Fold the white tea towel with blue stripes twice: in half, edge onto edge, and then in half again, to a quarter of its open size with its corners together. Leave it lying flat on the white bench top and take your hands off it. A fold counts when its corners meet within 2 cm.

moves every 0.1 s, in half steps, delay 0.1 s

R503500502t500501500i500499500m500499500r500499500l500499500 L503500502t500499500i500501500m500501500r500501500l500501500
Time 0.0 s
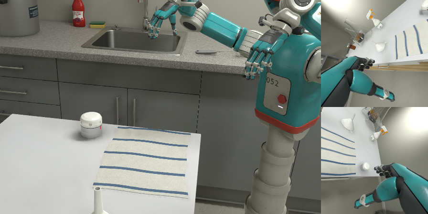C526 R505563500500600500420500440064t510492581i514569582m503570583r492570580l481569568e532559553 L555563430500600500580500560063t510508581i514431582m503430583r492430580l481431568e615556432

R496512495502496504500t500512501i500488501m500488500r500488500l500491504 L495512513500496500500t500488501i500512501m500512500r500512500l500509504
R485530486506488510500t500514501i500487501 L481532533501490503500t500486501i500513501r500512500
R475550480508482514500t500512500i500489500m500488500r500489500l500492503 L468550551501484503500t500488500i500511500m500512500r500511500l500508503
R468564479510480515500t500510500i500490500m500488500r500489500l501486501 L459562562502480504500t500490500i500510500m500512500r500512500l501514501
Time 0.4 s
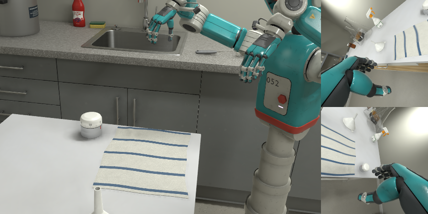C526 R502569498494600504425498434042t510505582i514556583m503558583r492558580l481560571e531562553 L551569435499600500576501565042t510495582i514444583m503442583r492442580l481440571e611558433

R465570477510478518500t500511500i500490500m500488500r500488500 L456570567501478505500t500489500i500510500m500512500r500512500
R466574475510478518500t500509499i500497499m500498499r500494500l500495500 L456572567501480505500t500491499i500503499m500502499r500506500l500505500
R469574474510478518500t502526491i500487497m500494498r500496500l500498500 L459574566501480505500t502474491i500513497m500506498r500504500l500502500
R470576475510478518500t501509498i500493499m500497499 L460576564501478505500t501491498i500507499m500503499
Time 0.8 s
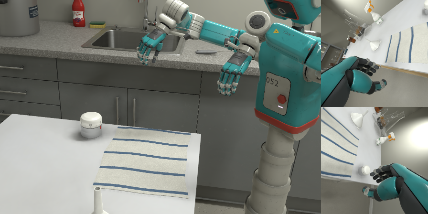C526 R494583493482598509435495424023t510516582i514548583m503549582r492548581l482549572e529567552 L542583448496600501567502575022t510484582i514452583m503451582r492452580l482451572e603561435

R469576477510478518500t502519491i499486496m500491498 L461576563501480505500t502481491i499514496m500509498e435526538
R469578477510478518500t499488504i500504501m500500501l500499500 L460576560502480504500t499512504i500496501m500500501l500501500e440528543
R470578475510480518500 L461578558502480504500
R472580476509480517500 L463580559501480505500
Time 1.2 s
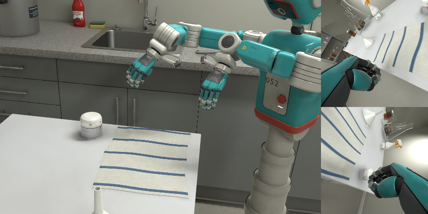C526 R486602488466593513450494413012t510522581i514543582m503545582r492546581l482548572e527576548 L531602463493600501553503585012t510478581i514457582m503455582r492454580l482452572e586568445

R474582478510480515500i500503501e498512468 L465580556501482505500i500497501
R474582478510480515500e497494454 L466580554501482505500
R478570482508484514500t500499500e500492453 L471570545501484503500t500501500e465558563
R485554486505488512500e500500456 L479556536501488503500e474554556
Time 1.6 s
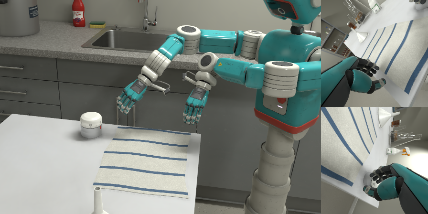C526 R479619483455588513464496407020t510517582i514546583m503546582r492546581l482548572e527576541 L523618474490599500541504591019t510483582i514454583m503454582r492454580l482452572e577579458

R492534493503492506500e502502466 L488536523e488536537
R499514497
L504502500500498500500
hold
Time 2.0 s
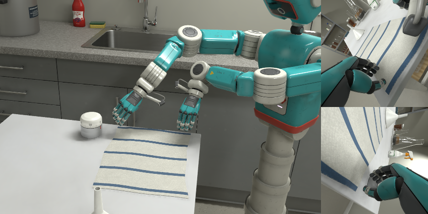C526 R477623482452587513467496406020t510516582i514546583m503546582r492546581l482548572e527576537 L521623477489599500538504592020t510484582i514454583m503454582r492454580l482452572e575584463

hold
hold
R508498502
R511496502 L505496499
R512496503 L508496498
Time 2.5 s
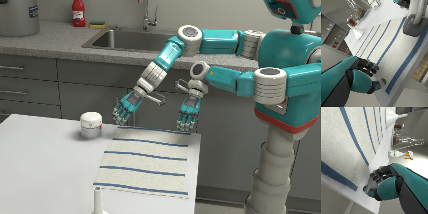C526 R477623482452587513467496406020t510516582i514546583m503546582r492546581l482548572e527576537 L521623477489599500538504592020t510484582i514454583m503454582r492454580l482452572e575584463

hold
hold
hold
R504510500501500503500 L504510500502502501500
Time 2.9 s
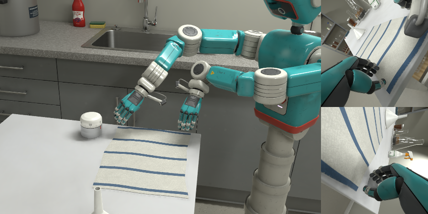C526 R478623482452587513467496406020t510516582i514546583m503546582r492546581l482548572e527576538 L522623477489599500538504592020t510484582i514454583m503454582r492454580l482452572e576584462

R504520500 L506520501
R504526500 L507526500
R507526500 L505526499
R506520501 L504520500e501524505
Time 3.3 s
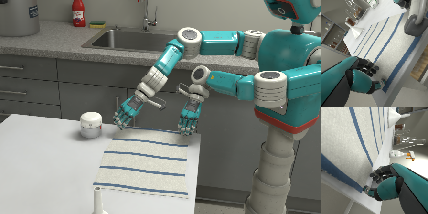C526 R477628482451586513467496406020t510516582i514546583m503546582r492546581l482548572e527578537 L522628477489599501539503592020t510484582i514454583m503454582r492454580l482452572e576586462

R506514501 L504514500e501522505
R506508501
L503502499
R506502501500500500500 L503502499
